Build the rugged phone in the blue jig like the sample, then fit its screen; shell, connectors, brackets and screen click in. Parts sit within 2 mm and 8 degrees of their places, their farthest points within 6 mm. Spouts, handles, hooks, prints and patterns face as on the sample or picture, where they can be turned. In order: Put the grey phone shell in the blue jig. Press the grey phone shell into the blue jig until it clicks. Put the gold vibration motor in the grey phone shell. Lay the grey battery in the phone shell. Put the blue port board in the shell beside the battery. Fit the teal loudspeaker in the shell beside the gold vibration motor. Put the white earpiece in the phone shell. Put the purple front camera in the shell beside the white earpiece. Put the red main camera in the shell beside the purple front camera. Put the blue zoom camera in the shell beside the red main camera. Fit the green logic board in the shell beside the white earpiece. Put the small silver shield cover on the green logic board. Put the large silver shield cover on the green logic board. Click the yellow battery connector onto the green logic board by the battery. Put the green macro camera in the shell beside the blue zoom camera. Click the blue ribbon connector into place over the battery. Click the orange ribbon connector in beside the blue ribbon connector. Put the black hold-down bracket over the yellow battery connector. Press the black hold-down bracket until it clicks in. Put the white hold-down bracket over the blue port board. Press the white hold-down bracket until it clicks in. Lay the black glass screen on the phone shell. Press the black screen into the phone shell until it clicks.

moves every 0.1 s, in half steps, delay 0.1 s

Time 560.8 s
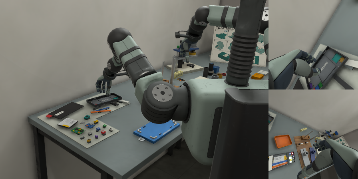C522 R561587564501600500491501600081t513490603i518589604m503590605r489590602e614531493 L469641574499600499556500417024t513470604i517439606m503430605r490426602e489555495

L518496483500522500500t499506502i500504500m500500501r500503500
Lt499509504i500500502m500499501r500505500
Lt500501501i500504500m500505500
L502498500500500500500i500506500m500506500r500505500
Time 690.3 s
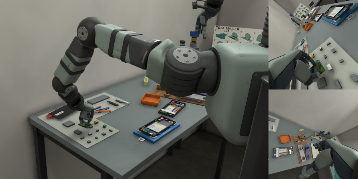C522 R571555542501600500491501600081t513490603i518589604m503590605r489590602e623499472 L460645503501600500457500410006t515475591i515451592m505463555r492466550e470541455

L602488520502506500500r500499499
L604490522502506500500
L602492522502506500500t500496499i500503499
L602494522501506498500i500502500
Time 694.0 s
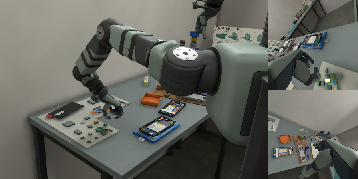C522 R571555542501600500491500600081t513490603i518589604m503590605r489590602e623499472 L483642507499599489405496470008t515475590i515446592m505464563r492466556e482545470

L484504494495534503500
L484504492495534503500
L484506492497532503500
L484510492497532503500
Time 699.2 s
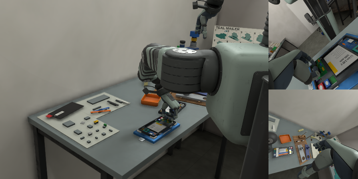C522 R571555542501600500491501600081t513490603i518589604m503590605r489590602e623499472 L544647521495599488420503560000t514471591i516455592m506463554r492465549e519565487

hold
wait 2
L499498494
hold
hold
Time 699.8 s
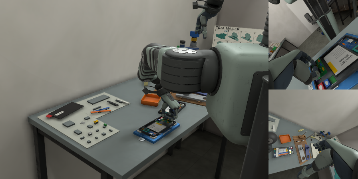C522 R571555542501600500491501600081t513490603i518589604m503590605r489590602e623499472 L544647520495599488420503560000t514471591i516455592m506463554r492465549e519565487

Lt501495497i500504498r500499499
hold
hold
L503502497492500508500
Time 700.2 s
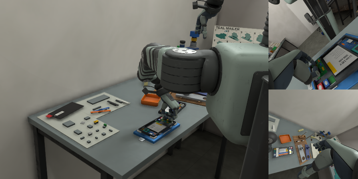C522 R571555542501600500491501600081t513490603i518589604m503590605r489590602e623499472 L543647520495599488420503560000t514471590i516454592m506463554r492464548e519565487

L504504499483500516500
L504504499482498517500
L505504497483498515500
L505504495490498509500
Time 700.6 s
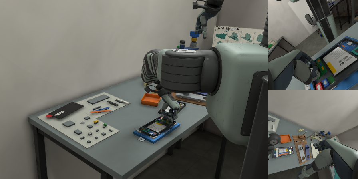C522 R571555542501600500491501600081t513490603i518589604m503590605r489590602e623499472 L543648521486597478419501559000t514471590i515454592m506463554r492464548e522572486

L502504493
L500504494
L500504494
hold
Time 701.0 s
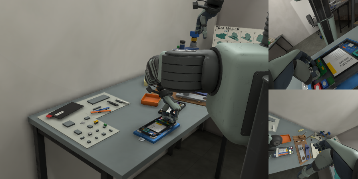C522 R571555542501600500491501600081t513490603i518589604m503590605r489590602e623499472 L544650520482595474419501558000t514471590i515454592m506463554r492464548e524576485

L503500495
hold
hold
L501496496495502495500
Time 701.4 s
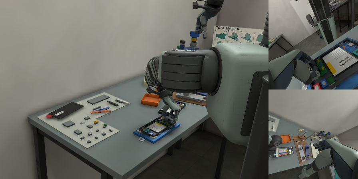C522 R571555542501600500491500600081t513490603i518589604m503590605r489590602e623499472 L544651520482595474419501558000t514471590i515454592m506463554r492464548e524576485

L498498499490504492500
L499496496489502488500
L504494493
L502498491499500496500
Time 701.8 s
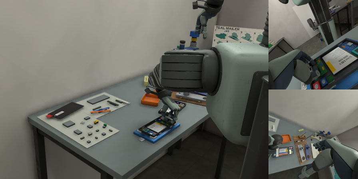C522 R571555542501600500491501600081t513490603i518589604m503590605r489590602e623499472 L544651521487594468420509559000t515470590i515454593m506463554r492464548e529583483

hold
hold
hold
L502496493
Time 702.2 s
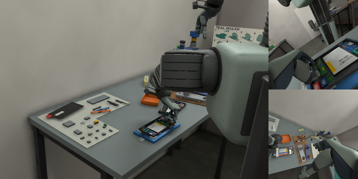C522 R571555542501600500491501600081t513490603i518589604m503590605r489590602e623499472 L544651521489594468420511559000t514470590i515454593m506463554r492464548e530583483

hold
hold
Lt501496499i501506497
hold
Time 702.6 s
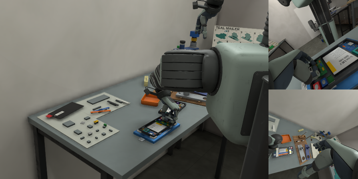C522 R571555542501600500491501600081t513490603i518589604m503590605r489590602e623499472 L544651521489594468420511559000t514470590i515454593m506463554r492464548e530583483

L502496491e510508500
L502496491498500500500e513506495
hold
hold
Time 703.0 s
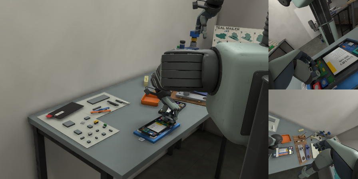C522 R571555542501600500491501600081t513490603i518589604m503590605r489590602e623499472 L544651521489594467420511559000t515471590i515454593m506463554r492464548e532584482

hold
hold
hold
L499496494500494500500e484472510
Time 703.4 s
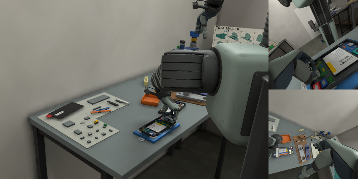C522 R571555542501600500491501600081t513490603i518589604m503590605r489590602e623499472 L544651521489594467420511559000t515471590i515454593m506463554r492464548e532584482

L498496492500490500500e469448518
Le480466509
hold
hold
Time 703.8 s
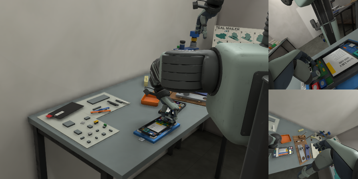C522 R571555542501600500491500600081t513490603i518589604m503590605r489590602e623499472 L543651520490594467418511556000t515471591i515455593m506463554r492464548e527577485

hold
hold
hold
L502496491
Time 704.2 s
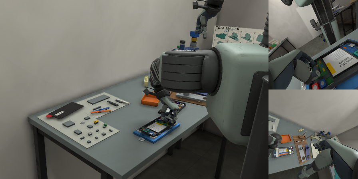C522 R571555542501600500491501600081t513490603i518589604m503590605r489590602e623499472 L544651520490594467418511556000t515471591i515455593m506463554r492464548e527577485

hold
hold
hold
L502496493500496500500
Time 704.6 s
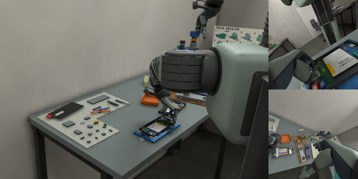C522 R571555542501600500491501600081t513490603i518589604m503590605r489590602e623499472 L544651520490594467418511556000t515471591i515455593m506463554r492464548e527576485

L502494493
hold
L500498494500498502500
L500500494
